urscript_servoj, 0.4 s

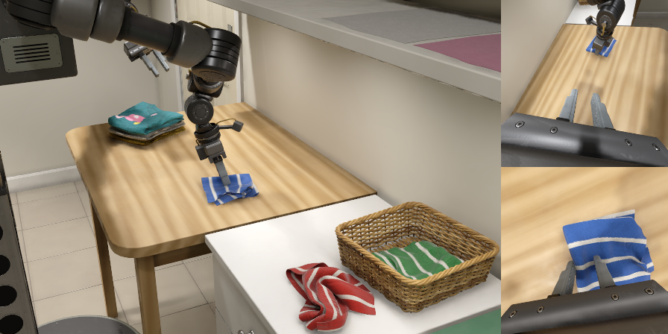R joints 69 7 -113 84 -68 -34 1, 491 -112 17, 25 -15 -96, -22 -97 9, 35. L joints 68 68 -84 134 -39 -15 53, 426 214 257, 33 -61 -72, -94 -12 -33, 26. Torso joints 864. Camera -36 -1467 691, 37 83 -40, 91 -42 -2
servoj([1.2019, 0.1282, -1.9711, 1.4638, -1.1892, -0.5997, 0.0164]) # right
rq_move(175) # right
servoj([1.1823, 1.1808, -1.4706, 2.3470, -0.6866, -0.2544, 0.9307]) # left
rq_move(195) # left
set_torso([0.864])

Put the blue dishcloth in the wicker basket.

servoj([1.2020, 0.1400, -1.9727, 1.4772, -1.1881, -0.6045, 0.0173]) # right
rq_move(198) # right
servoj([1.1820, 1.1811, -1.4706, 2.3462, -0.6861, -0.2536, 0.9299]) # left
